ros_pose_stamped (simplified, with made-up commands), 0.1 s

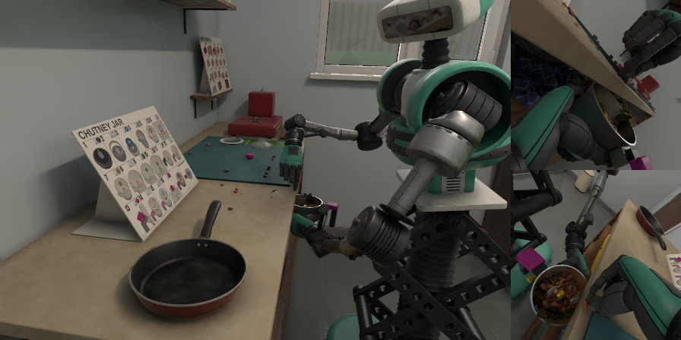R 383 -163 815, 0 0 -100, -4 100 0, 0, tips 15 38 124, 16 55 126, 7 43 74, -10 40 66, -22 39 60. L 340 -167 720, -20 -98 -6, -98 20 0, 96, tips 11 8 124, 21 -112 120, 3 -107 125, -13 -103 122, -28 -101 104. Base. Camera 342 967 1244, 15 -94 -32, -99 -17 3
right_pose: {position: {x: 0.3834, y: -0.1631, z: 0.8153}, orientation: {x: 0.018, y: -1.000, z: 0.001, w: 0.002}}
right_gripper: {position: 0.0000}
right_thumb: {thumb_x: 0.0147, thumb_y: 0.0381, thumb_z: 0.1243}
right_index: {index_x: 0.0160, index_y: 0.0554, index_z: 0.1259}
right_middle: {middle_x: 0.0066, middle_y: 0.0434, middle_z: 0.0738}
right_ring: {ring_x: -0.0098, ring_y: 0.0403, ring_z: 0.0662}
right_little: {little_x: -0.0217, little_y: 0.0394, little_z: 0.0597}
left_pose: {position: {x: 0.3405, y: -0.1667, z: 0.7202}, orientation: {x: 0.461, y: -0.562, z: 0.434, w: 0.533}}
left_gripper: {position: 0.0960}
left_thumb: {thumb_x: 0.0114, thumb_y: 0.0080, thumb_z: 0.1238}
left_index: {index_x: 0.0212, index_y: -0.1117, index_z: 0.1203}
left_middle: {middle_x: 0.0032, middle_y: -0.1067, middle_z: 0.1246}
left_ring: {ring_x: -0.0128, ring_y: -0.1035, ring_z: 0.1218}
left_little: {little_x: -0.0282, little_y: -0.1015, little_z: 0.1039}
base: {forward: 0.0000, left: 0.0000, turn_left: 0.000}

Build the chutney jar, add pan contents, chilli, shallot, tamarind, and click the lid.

right_pose: {position: {x: 0.3834, y: -0.1629, z: 0.8146}, orientation: {x: 0.018, y: -1.000, z: 0.001, w: 0.001}}
right_thumb: {thumb_x: 0.0146, thumb_y: 0.0382, thumb_z: 0.1243}
right_index: {index_x: 0.0151, index_y: 0.0569, index_z: 0.1262}
right_ring: {ring_x: -0.0098, ring_y: 0.0403, ring_z: 0.0663}
right_little: {little_x: -0.0215, little_y: 0.0394, little_z: 0.0598}
left_pose: {position: {x: 0.3405, y: -0.1665, z: 0.7214}, orientation: {x: 0.461, y: -0.562, z: 0.434, w: 0.533}}
left_gripper: {position: 0.0869}
left_thumb: {thumb_x: 0.0153, thumb_y: -0.0260, thumb_z: 0.1268}
left_index: {index_x: 0.0209, index_y: -0.0941, index_z: 0.1254}
left_middle: {middle_x: 0.0045, middle_y: -0.0911, middle_z: 0.1251}
left_ring: {ring_x: -0.0119, ring_y: -0.0987, ring_z: 0.1228}
left_little: {little_x: -0.0282, little_y: -0.1011, little_z: 0.1045}
